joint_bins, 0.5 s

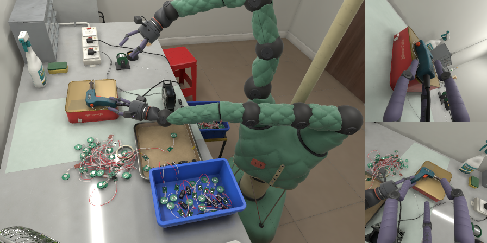R joints 85 -16 15 98 64 48 39, 237 -713 284, 72 -39 -58, 2 -82 57, 70. L joints -63 108 -5 25 140 22 118, 366 -714 91, 19 -98 -1, 0 -1 100, 41. Torso joints 39. Camera 985 -111 842, -65 -28 -71, -47 88 9

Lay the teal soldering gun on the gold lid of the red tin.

128 128 128 128 128 128 128 175 131 56 183 189 171 165 79 127 128
